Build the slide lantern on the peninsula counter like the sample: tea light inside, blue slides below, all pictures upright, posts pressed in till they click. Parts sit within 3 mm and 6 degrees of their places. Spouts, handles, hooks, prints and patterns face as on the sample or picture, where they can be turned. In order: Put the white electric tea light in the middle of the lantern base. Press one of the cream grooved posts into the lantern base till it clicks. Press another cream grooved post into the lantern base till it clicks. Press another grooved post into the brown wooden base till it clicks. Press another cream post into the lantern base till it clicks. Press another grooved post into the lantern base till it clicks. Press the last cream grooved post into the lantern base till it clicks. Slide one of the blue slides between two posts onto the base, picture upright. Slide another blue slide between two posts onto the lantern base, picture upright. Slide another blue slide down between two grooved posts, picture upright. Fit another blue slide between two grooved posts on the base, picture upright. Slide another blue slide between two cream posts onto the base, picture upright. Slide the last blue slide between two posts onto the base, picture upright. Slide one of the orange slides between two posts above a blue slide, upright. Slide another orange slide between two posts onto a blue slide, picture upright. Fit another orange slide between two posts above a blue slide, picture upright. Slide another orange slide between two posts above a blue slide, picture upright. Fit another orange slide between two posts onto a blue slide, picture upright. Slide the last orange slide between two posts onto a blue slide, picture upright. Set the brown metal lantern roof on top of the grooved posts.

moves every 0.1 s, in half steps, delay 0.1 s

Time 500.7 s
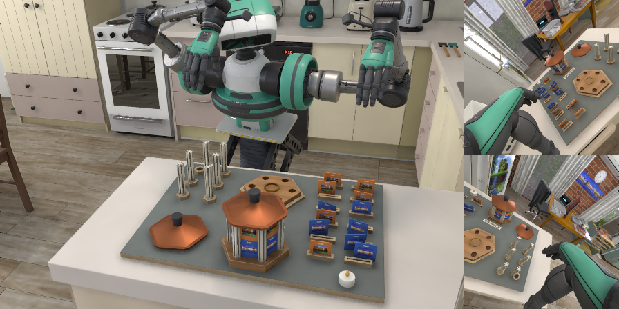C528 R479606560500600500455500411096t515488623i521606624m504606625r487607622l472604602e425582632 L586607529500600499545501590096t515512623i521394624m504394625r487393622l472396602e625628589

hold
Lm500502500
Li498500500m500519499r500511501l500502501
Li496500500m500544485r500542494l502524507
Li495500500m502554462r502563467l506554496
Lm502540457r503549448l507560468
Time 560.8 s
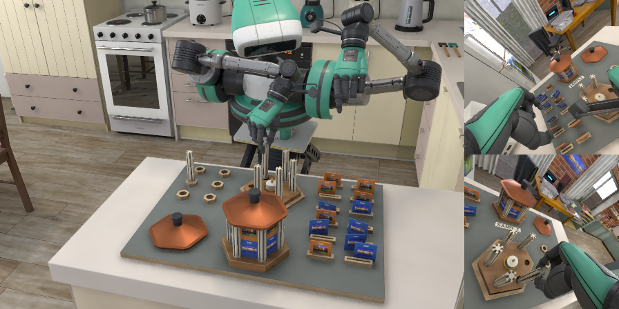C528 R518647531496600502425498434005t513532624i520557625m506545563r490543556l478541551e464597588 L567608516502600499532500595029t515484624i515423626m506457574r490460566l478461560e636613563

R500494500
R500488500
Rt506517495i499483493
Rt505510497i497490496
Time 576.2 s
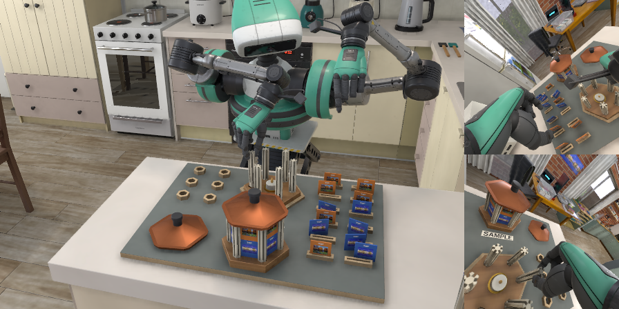C528 R508647521495600502424497435004t519533624i516559625m506545563r490543555l478542551e462597589 L566608516502600499532501595029t515484624i515423626m506457574r490460566l478461560e636613563

R500528500e492528487
R500500498500500500500t498519493i504478491e502498500
R502500498502500500500
hold
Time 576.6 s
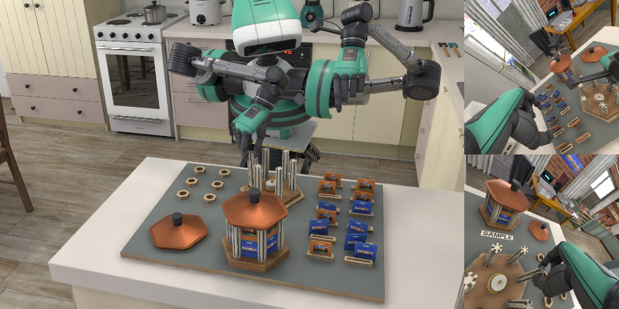C528 R508647521495600502424497435004t519534623i516560625m506545563r490543555l478542551e461599588 L566608516502600499532501595029t515484624i515423626m506457574r490460566l478461560e636613563

hold
hold
Rt501520493
Rt502522492i504477491
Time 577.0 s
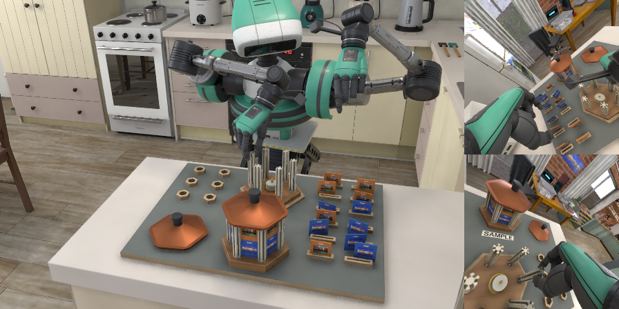C528 R508648521495600502424498435004t517533623i516560625m506545563r490543555l478542551e462598588 L567608516502600499532500595029t515484624i515423626m506457574r490460566l478461560e636613563

Rt504534484i507466482r500500501l501500501
R500502502t505539478i508461476
R500506502t505540478i508460475
R500508500
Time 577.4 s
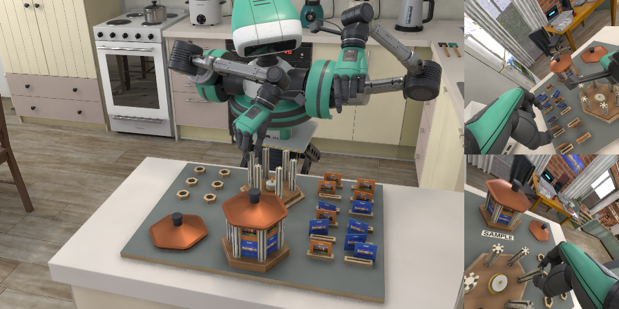C528 R508648521495600502424498435004t517534623i516559625m506545563r490543556l478542551e462598588 L566608516502600499532500595029t515484624i515423626m506457574r490460566l478461560e636613563

R500510500r500500499l500500499
R500512500
R500512500
R500512500
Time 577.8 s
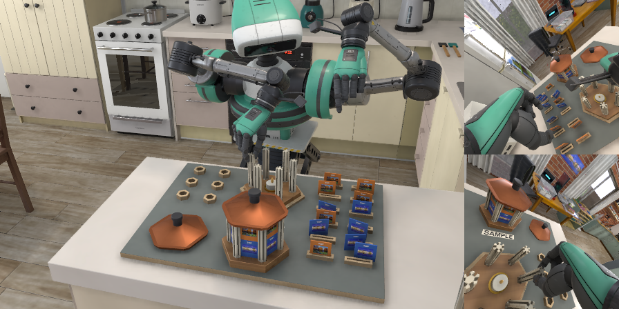C528 R508649521495600502424497435003t517534623i516560625m506545563r490543556l478542551e461598588 L566608516502600499532500595029t515484624i515423626m506457574r490460566l478461560e636613563

R500512500
R500514500502500500500
R500518500t507539478
R500520500e495518493
